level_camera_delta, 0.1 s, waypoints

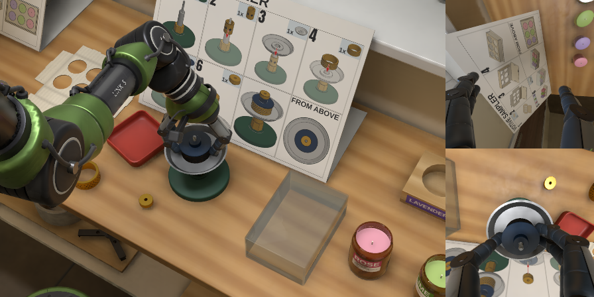R -95 1055 798, -2 100 0, -96 -2 26, 49, tips 0 -34 145, 12 33 147, -12 33 147. L -545 874 1200, 8 89 44, -79 33 -52, 126, tips 0 75 145, 12 -74 147, -12 -74 147. Base. Camera 1154, -4 80 60, 100 4 0

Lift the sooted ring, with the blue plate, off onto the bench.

R500490500500501500484t500510499i500493499m500492499 L500500499499500500500i500500500m500500500 B500500500
